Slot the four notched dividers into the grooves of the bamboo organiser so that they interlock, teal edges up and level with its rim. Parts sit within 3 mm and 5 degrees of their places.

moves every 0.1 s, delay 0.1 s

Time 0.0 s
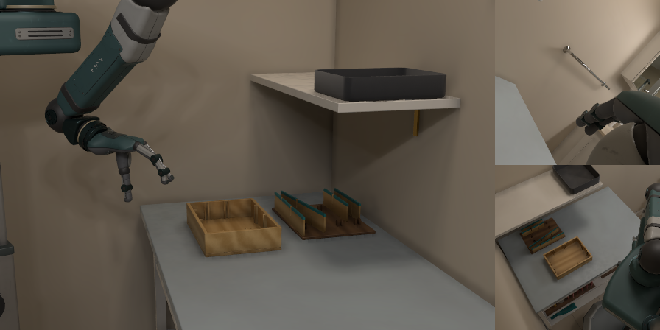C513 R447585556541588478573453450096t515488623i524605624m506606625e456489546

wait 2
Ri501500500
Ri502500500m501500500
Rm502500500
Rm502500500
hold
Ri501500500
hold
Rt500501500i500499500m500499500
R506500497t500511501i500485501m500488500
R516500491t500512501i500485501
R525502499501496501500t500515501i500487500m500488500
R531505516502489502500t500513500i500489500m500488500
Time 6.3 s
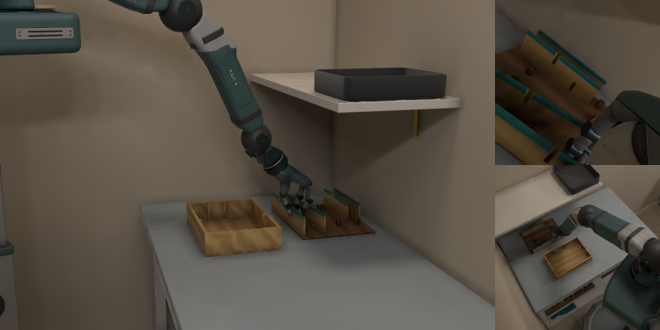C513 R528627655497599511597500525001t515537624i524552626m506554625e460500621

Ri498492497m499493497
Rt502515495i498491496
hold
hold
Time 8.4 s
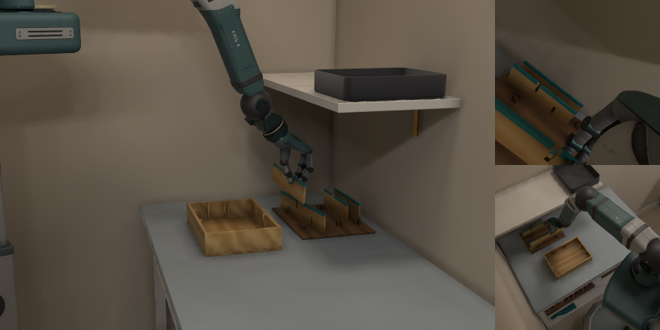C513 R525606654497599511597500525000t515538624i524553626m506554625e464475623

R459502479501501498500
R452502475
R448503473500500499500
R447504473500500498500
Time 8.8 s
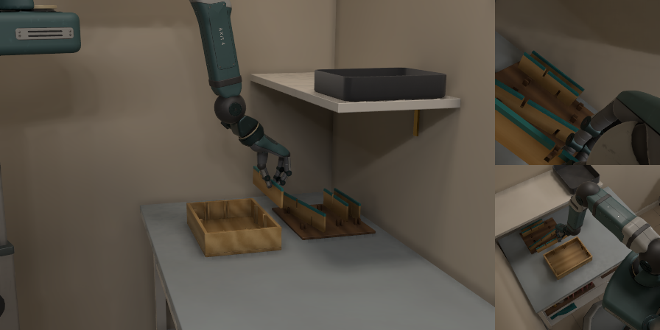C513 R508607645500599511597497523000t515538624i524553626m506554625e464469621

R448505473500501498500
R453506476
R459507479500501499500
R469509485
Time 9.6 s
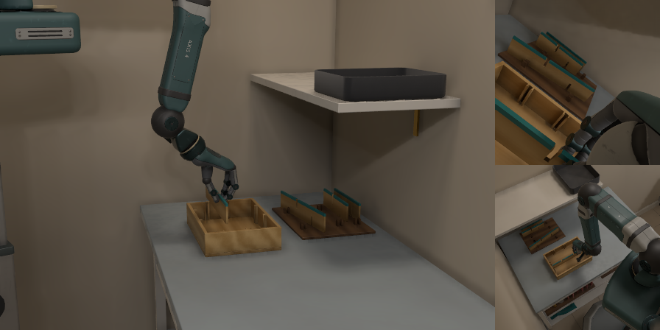C513 R480612630504599511597494522000t515538624i524553626m506554625e465475619

hold
hold
R501503500500500502500
R502506500499501503500
R502508500
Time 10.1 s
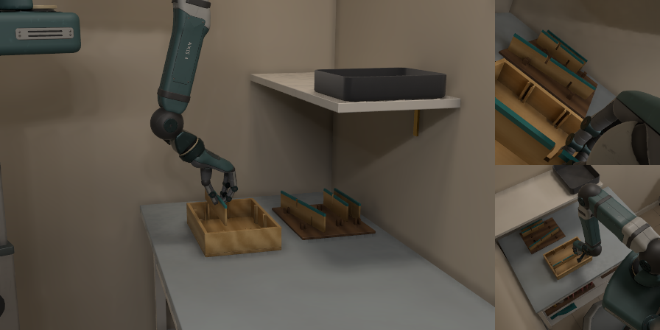C513 R480613630502599511598496522000t515538624i524553626m506554625e465475619

R501509500500500501500
R500507501
hold
R500502501
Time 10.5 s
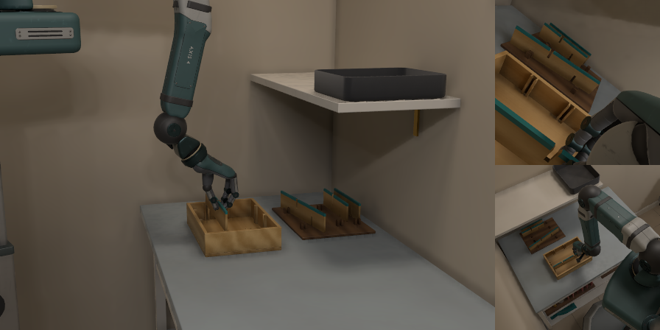C513 R481616630501599511598497522000t515538624i524553626m506554625e465478619

R499503500
hold
hold
hold
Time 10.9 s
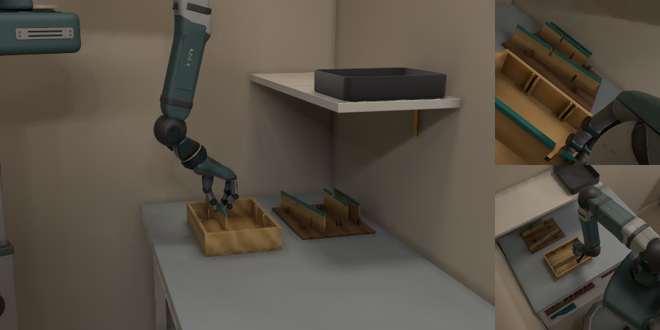C513 R480617630501599511598497522000t515538624i524553626m506554625e465479619

R500503500499499499500
R499506500499498498500
R499511500
R500515501
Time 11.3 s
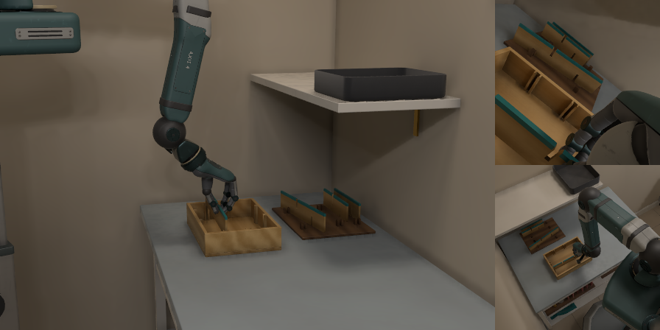C513 R480619630502599510597496523000t515538624i524553626m506554625e465481619

R500518501
R499518500
R499518499
R499514499
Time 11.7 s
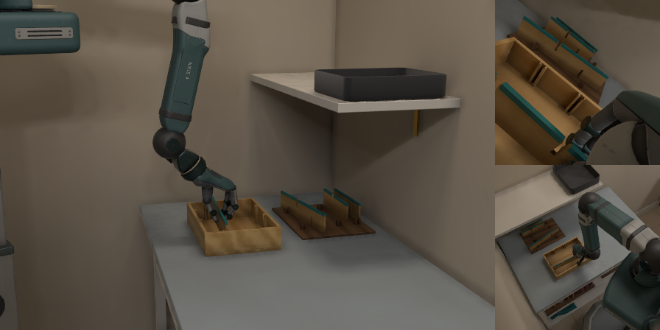C513 R480625630502599510597495523000t515538624i524553625m506553625e464487619

R499509500
R499506500
hold
hold
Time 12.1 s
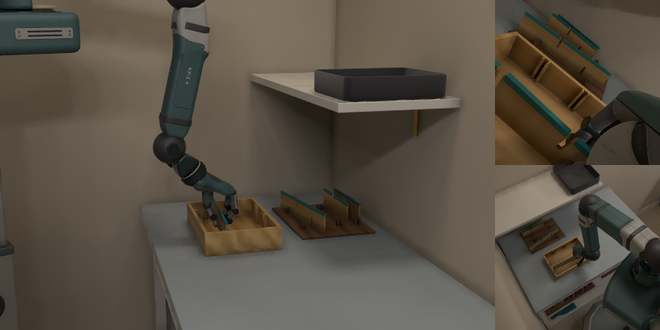C513 R480627630503599510597495523000t516538624i524553625m506553625e464489619

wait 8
Ri498492497m500493496
hold
hold
hold
hold
R499499500
R500495500
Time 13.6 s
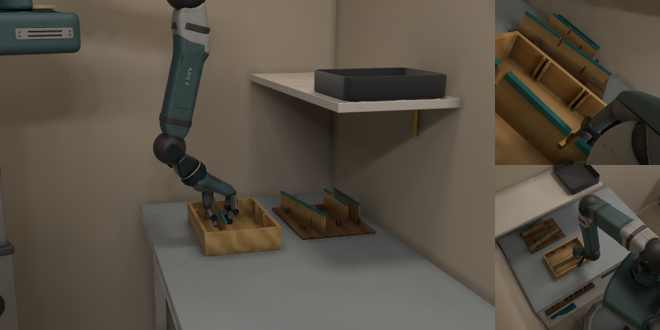C513 R480627630502599510597495523000t516538624i524553626m506553624e464489619

R500491500
R501486500
R500484500
R500486500
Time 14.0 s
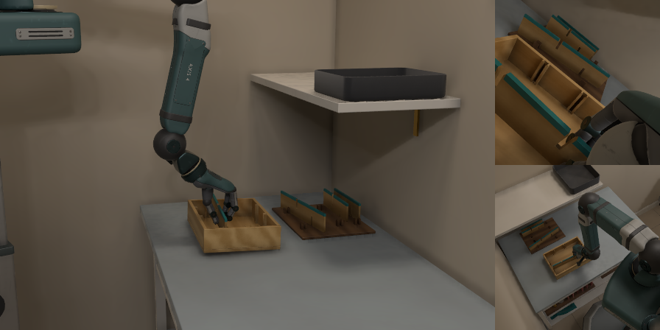C513 R481623630502599510597496523000t516538624i524553626m506553624e464484619

R500488500
R500491500
R500494500
hold
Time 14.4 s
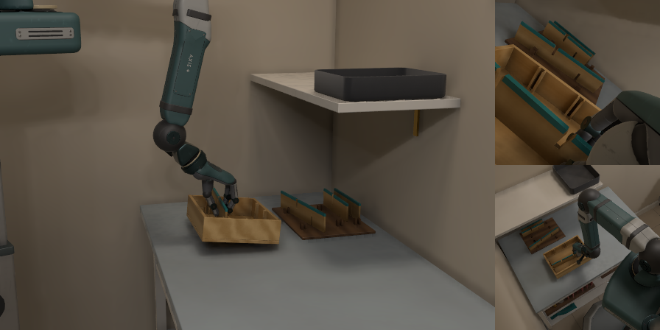C513 R481620630502599510597496523000t516538624i524554626m506553624e465482619

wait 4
R500499501
hold
hold
hold
R500501501
R500505501
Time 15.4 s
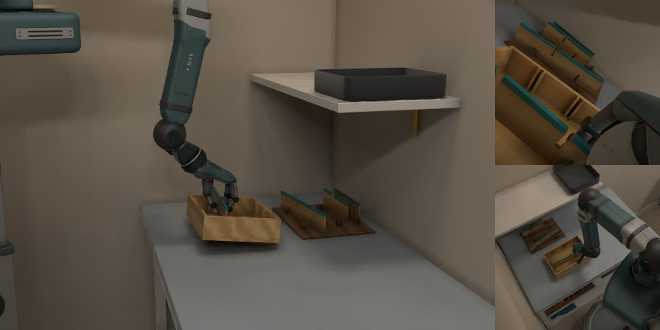C513 R481619630502599510597496523000t516538624i524553626m506553624e465481619

R500508501
R500510500
R500510500
R500509500
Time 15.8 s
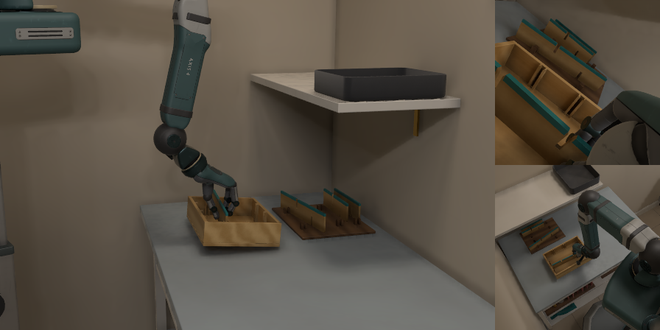C513 R481623631502599510597496523000t516538624i524553626m506553624e464484619

R500508500
R500506500
R500504500t500516494i499493497m499493497
R500502500
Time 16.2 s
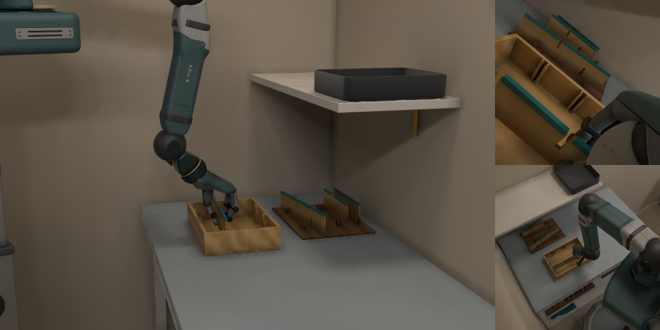C513 R480626630502599510597496523000t516538624i524553626m506553624e464488619

hold
hold
R500501501499498499500
R500502501498497499500
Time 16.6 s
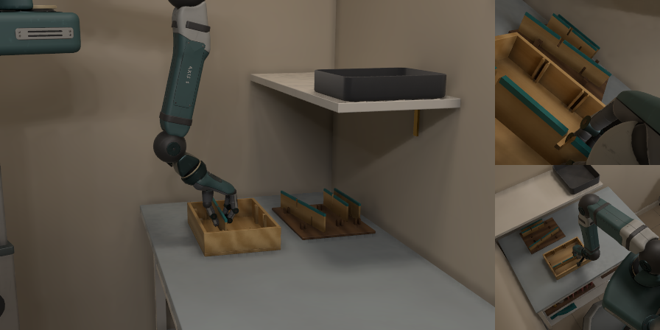C513 R480626630502599510597496524000t515538624i524553625m506553624e464488619

R500504500498496499500
R499505500498497499500
R500507500
R500509501
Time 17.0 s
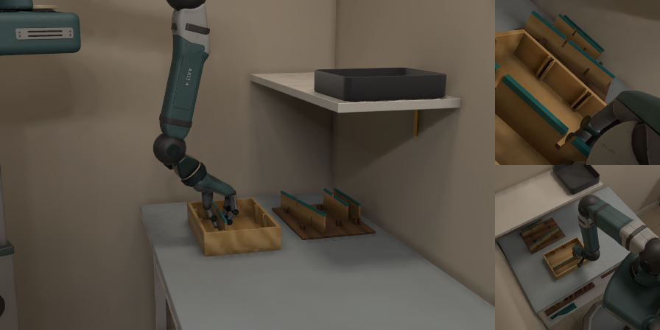C513 R480628630503600507596495528000t516538624i524553625m506553624e464490619

R500511501
R500511500
R500509500
R500508500
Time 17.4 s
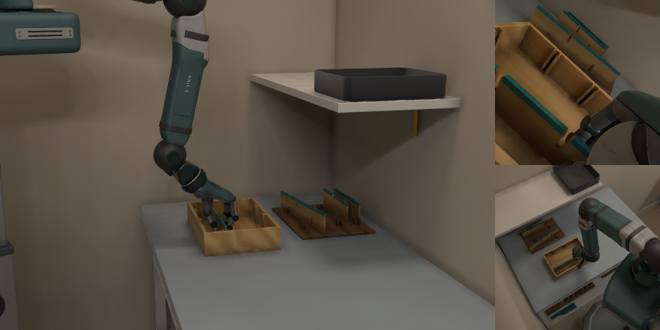C513 R480632630504600507596495528000t516538624i524553626m506553624e463494619

R500506501
hold
hold
R500500500
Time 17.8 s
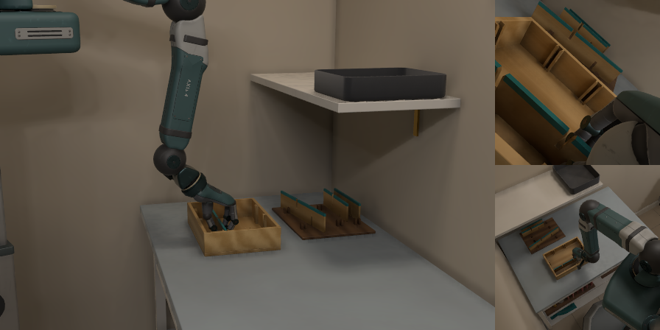C513 R480634630504600507596494528000t516538624i524553625m506553624e462496619

hold
hold
hold
R500500500
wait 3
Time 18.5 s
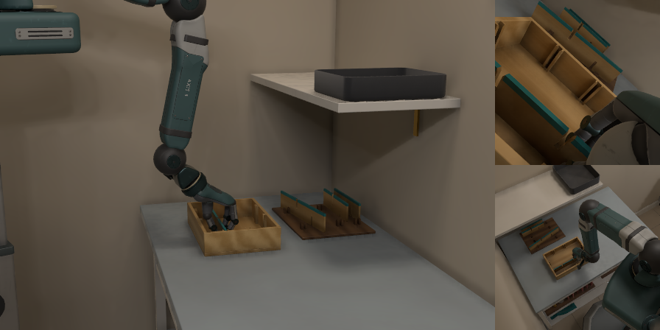C513 R480634630504600507596495528000t516538624i525553626m506553624e462495619

Rt500515494m500495497
R500501500t500507498i499496499m500497499
R500502501t500499500i500501500m500501500
R500502501t500498500i500502500m500502500
Rt500496500i500505500m500504500
Rt500494500i500508500m500508500
Rt500494500
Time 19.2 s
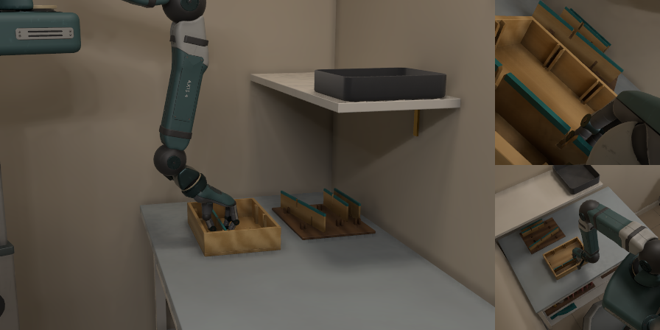C513 R480634630504600507596495528009t516534624i524558626m506557624e462496619

Rt500497500m500505501
Ri499501500
R500496500t500501500
R500489500
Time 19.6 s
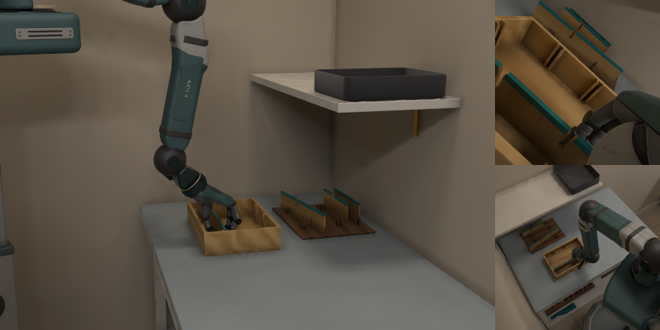C513 R480634630504600507596495528016t516531624i524562626m506562625e462495619

R500477500
R500466500
R500459500
R500457500
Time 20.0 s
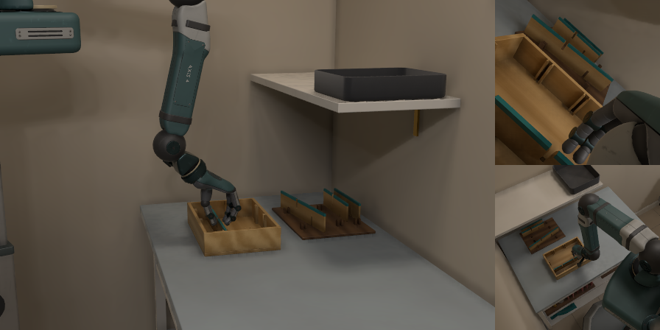C513 R480621630504600507596494528016t516531625i524562626m506562625e464483620

R500463500
R500474501
R500486501
hold
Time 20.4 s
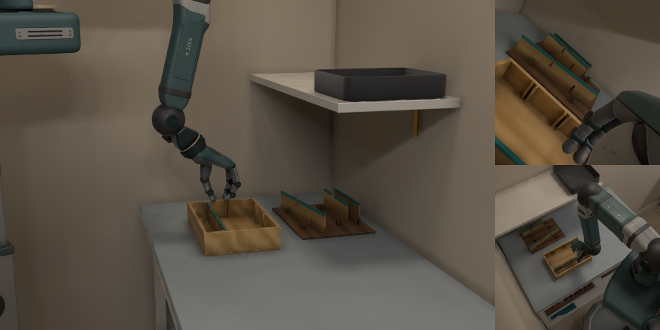C513 R480609631504600507596495528016t516531625i524562626m506562625e465472620

R500499500
hold
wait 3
Re499501500
hold
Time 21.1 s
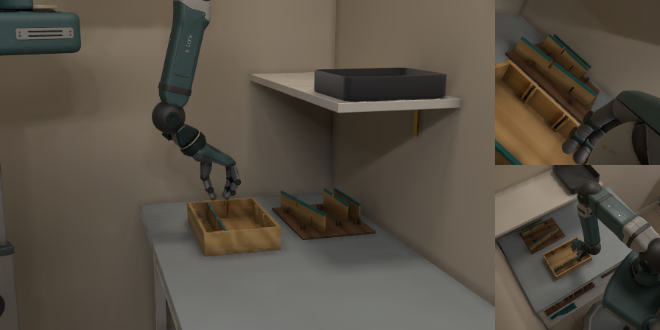C513 R480609631504600507596495528016t516531625i524562626m506562625e465471620

R500499500e499499499
Re499499500
Re499500500
Re498500500
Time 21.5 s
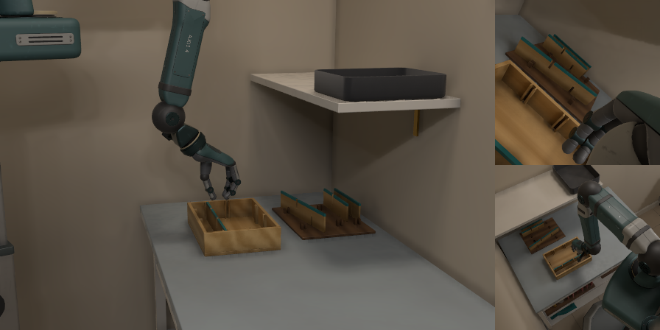C513 R480609631504600507596495528016t516531625i524562626m506562625e464471620

Re499500499
Re498500499
Re498499499
Re497500499
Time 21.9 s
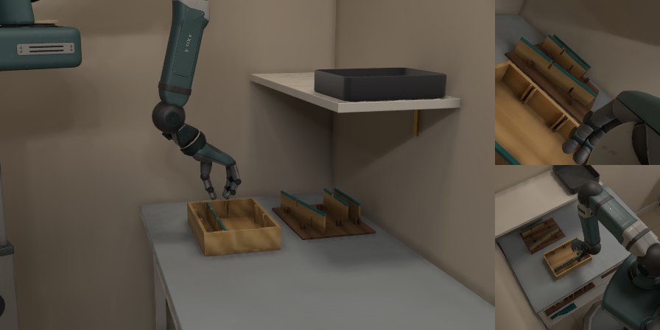C513 R480609631504600507596495528016t516531625i524562626m506562625e464471620

Re497499499
Re496499499
R500499500e495499498
Re494499498
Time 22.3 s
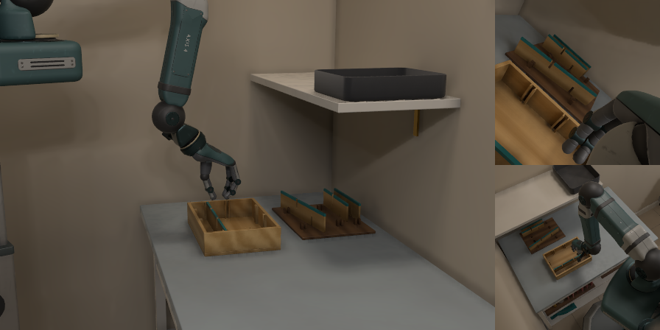C513 R480609631504600507596495528016t516531625i524562626m506562625e462471619

Re494499498
Re494499498
Re493499498
Re492500497
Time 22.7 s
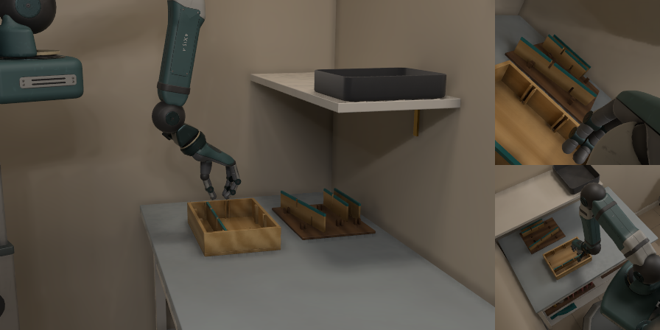C513 R480609631504600507596495528016t516531625i524562626m506562625e460470618

Re491499497
Re491499496
Re490499496
Re489500496
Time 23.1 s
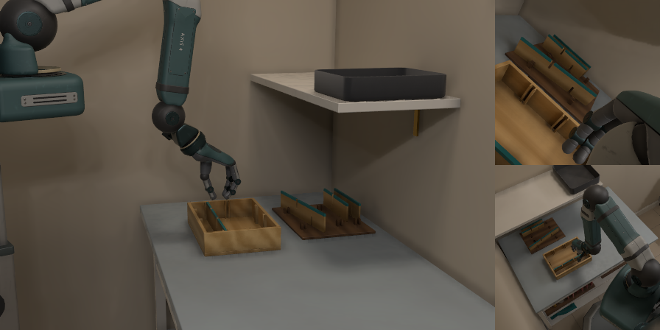C513 R480609631504600507596495528016t516531625i524562626m506562625e457470617

Re488500496
Re488500495
Re487500495
Re486501495
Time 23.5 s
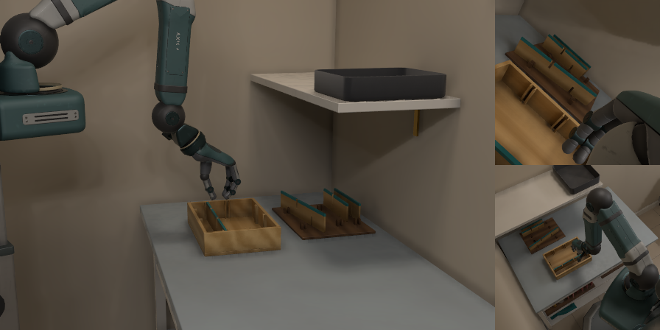C513 R480609631504600507596494528016t516531625i524562626m506562625e451470615

Re485501495
Re485501494
Re484502494
Re483502494
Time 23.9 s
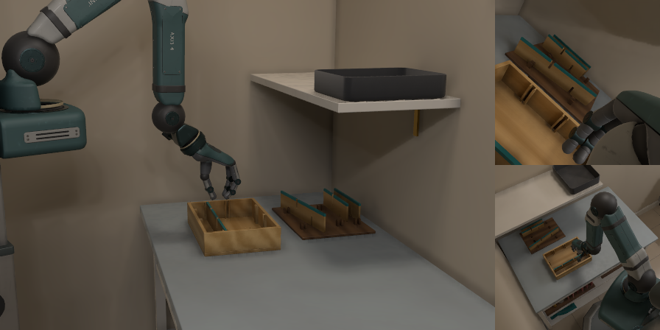C513 R480609631504600507596495528016t516531625i524562626m506562625e446470613

Re483503494
Re483503494
Re483504494
Re482504493
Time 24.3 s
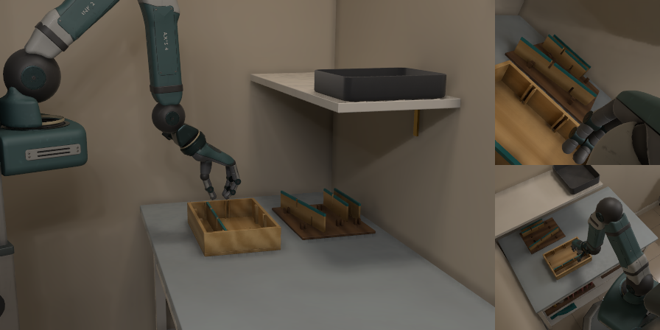C513 R480609631504600507596494528016t516531625i524562626m506562625e437472610

R500501500e481505493
Re480506492
Re480506493
Re483505494
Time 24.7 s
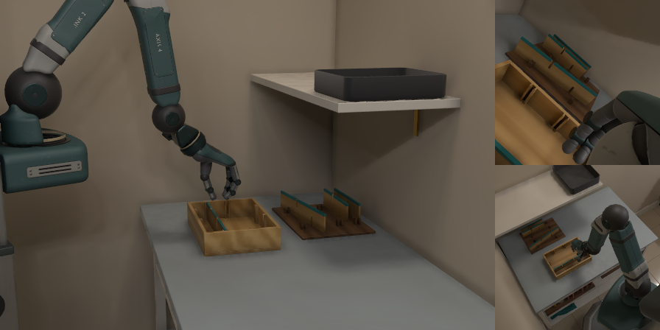C513 R480609631504600507596495528016t516531625i524562626m506562625e429474607

Re487504495
Re489504496
Re491504496
Re492504497
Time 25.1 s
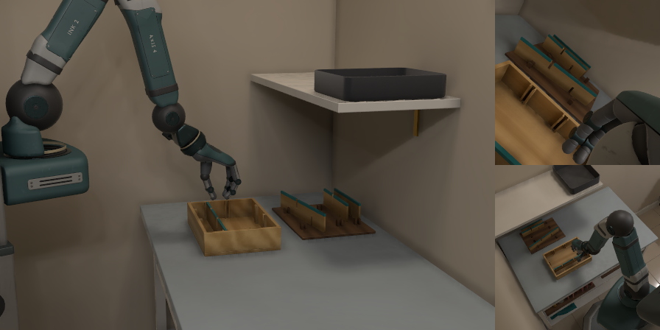C513 R480609631503600507596495528016t516531625i524562626m506562625e424475605

hold
R500501500e495503498
Re496503498
hold
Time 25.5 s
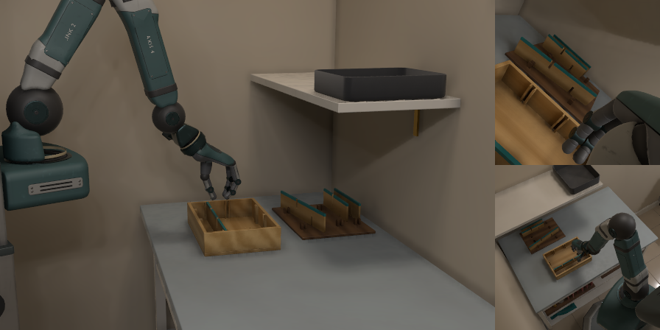C513 R480609631503600507596495528016t516531625i524562626m506562625e422477604

hold
hold
hold
Rt499497501i500505501m500498499
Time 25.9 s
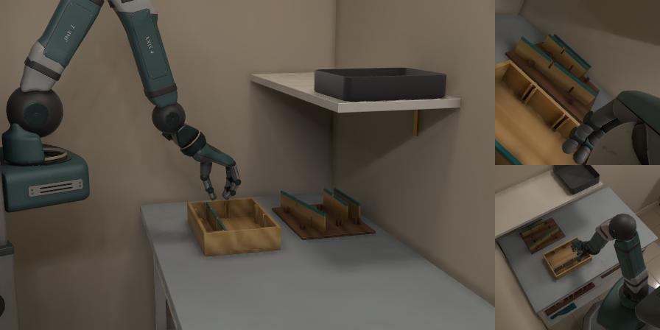C513 R480609631503600507596495528016t516531625i524562626m506562625e422477604

Rt499486502i499518503m499488489
Rt499471501i498532501m499481471
Rt501465499i496535498m500485460
Rt501472497i493526495m501494466
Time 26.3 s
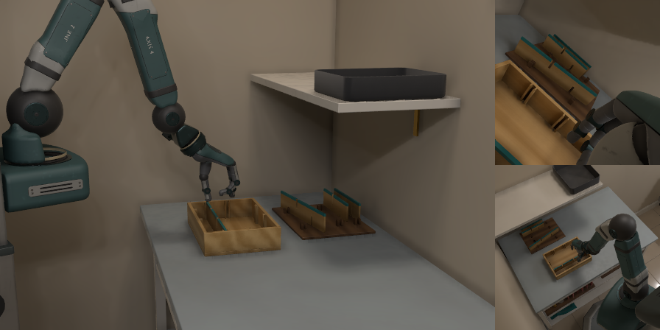C513 R480609631504600507596495528046t515506626i522592628m505544597e422477604

Rt501481496m501499481
Rt500491498i496505498m501499492
Rm500500495
Rm500501496
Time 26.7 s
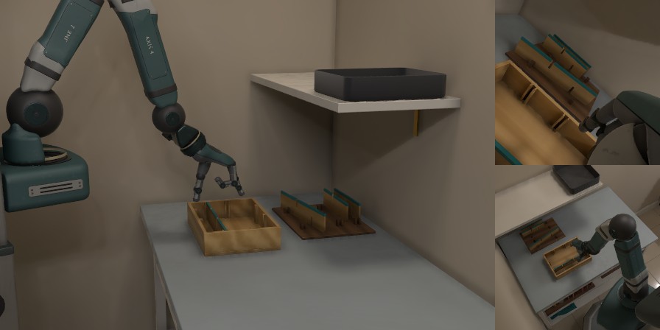C513 R480609631504600507596495528070t515488623i516604624m506543577e422477604

Rt500504501i499497501m500501497
R506500504500500499500t500516501i500489501
R515501511501499499500t500516501i500488501
R527502519502499498500t500513500i500488500
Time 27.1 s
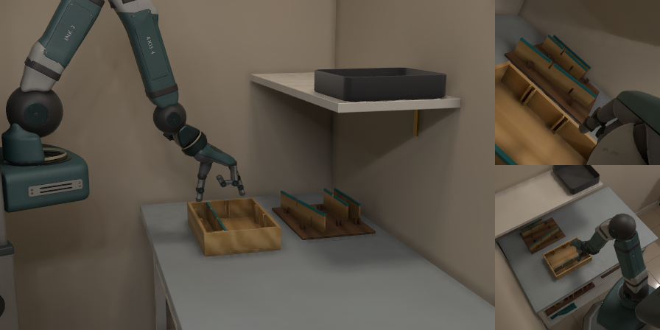C513 R483609632504600507596494529054t515501625i516595625m506544574e423477605

R537503526503499498500t500512500i500488500
R544503530503500497500t500514500i500487500
R548503534504500497500t500514500i500487500
R550504535504500497500t500511500i500488500
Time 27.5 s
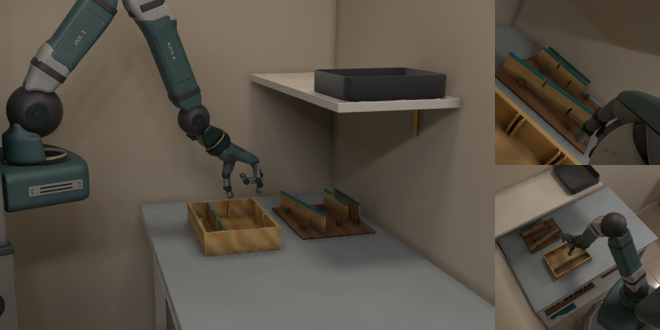C513 R500611644507599512595489529031t515516624i515580625m506544574e432484610

R551504536504500496500t500509500i500488500
R551504535504500496500t500508500i500488500
R550504536504500496500t500509500i500489500
R550505535504500496500t500503500i500495500
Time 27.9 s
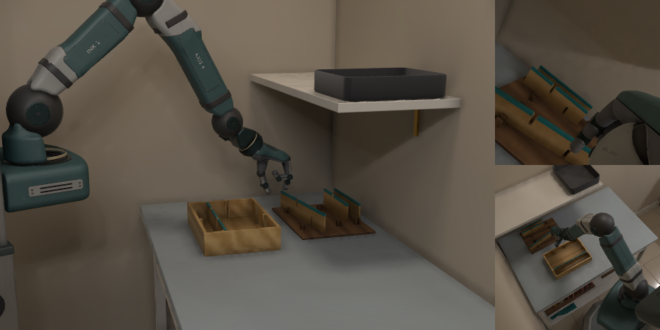C513 R521612659511598517594484529014t515526625i515566626m506544574e442495617

R551506535505501497500t500504500i500496500
R551506535505501497500t500501499
R550506535505501496500t500506498i500493498m500500498
R547507533505501496500t500501500i500499500m499500500
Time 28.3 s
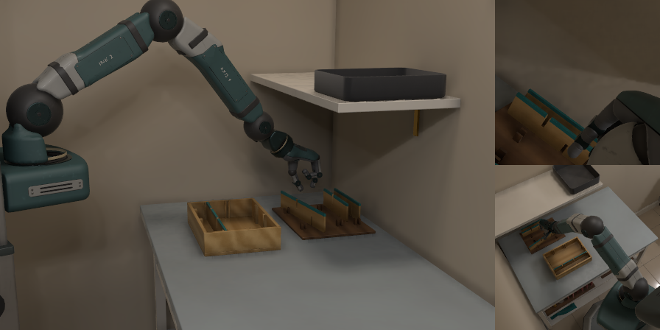C513 R542615674515596523594479526007t516530624i516561625m506544574e451510623

R542508529504501497500t500504500i501495499m500500499
R533508522503501497500t500508498i501493498m500500497
R523507515t500500501i500502500m500500501
R514506509502500498500i499505501
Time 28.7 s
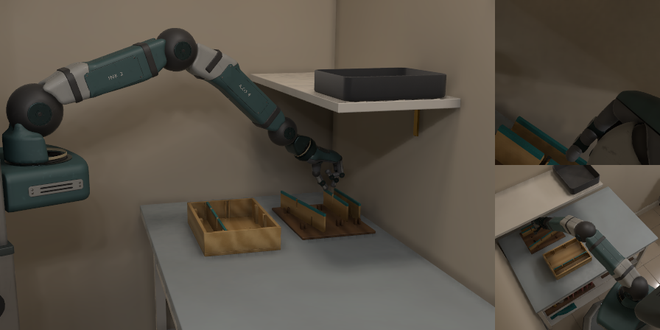C513 R557618684518595526594475525000t516536623i516556624m506544572e457525627

R507504504m500500502
R503503501t500498500
hold
hold
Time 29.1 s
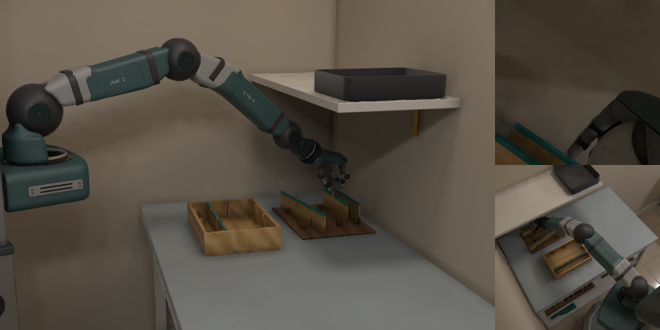C513 R559619685519594527593474524006t515531625i516561625m506544574e458528627

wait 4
R500500499500500500500
hold
hold
hold
R501507500
R501514500
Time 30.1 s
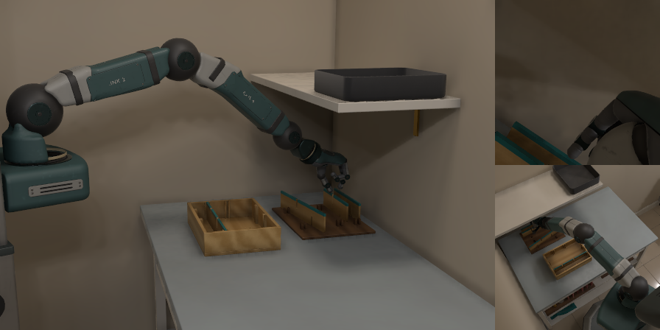C513 R559620685519594527593474524006t515531624i516561625m506544574e458529627

R501518500
R500515500
R500512500
R500507500
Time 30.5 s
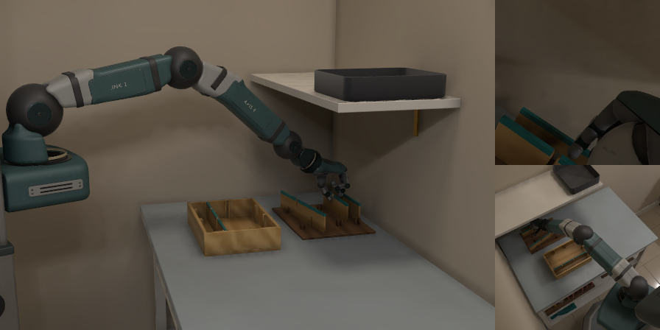C513 R559626685519594527593474524006t515531624i516561625m506544574e459534628

hold
hold
Rt500505500i500496500
R500500500
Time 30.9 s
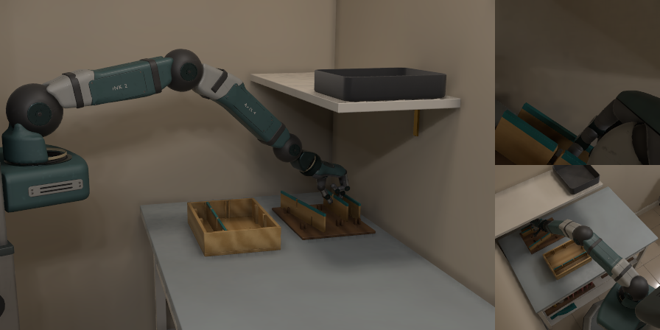C513 R559627685519594527593474524005t515532624i516561625m506544574e459534628

Rt500505500i501496500
Rt500504500i501496500
Rt500504500i501496500
Rt500504500i500496500
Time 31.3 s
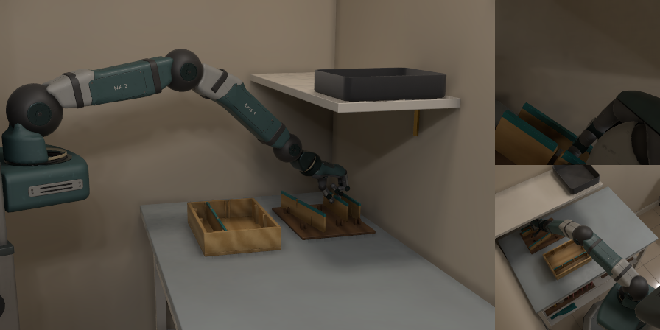C513 R559627685519594527593474524000t515537624i517556626m506544574e459534628

Rt499500500i500498500
Rt500504498i500496498m500500499
Rt500508497i501492497m500500497
Rt501509497i501492497
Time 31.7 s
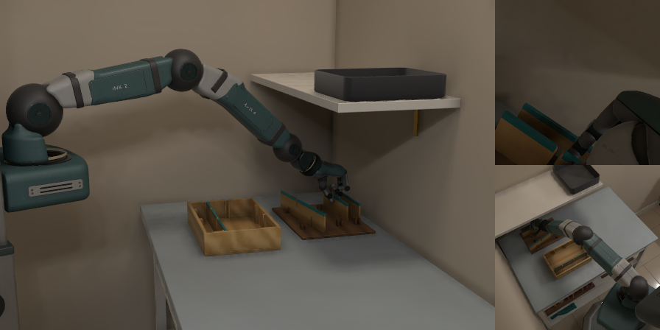C513 R559627685519594527593474524000t515538624i516554625m506544573e459534628

Rm500500497
Rm500500497
Rm500500497
Rm500500497
hold
R500499500m500500497
R500496500
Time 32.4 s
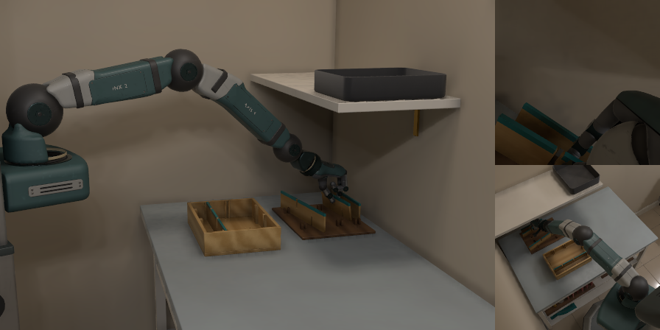C513 R559627685519594527593474524000t515538624i516554625m506544568e459534628

R500491500
R499484499m500500497
R496478498
R490473494
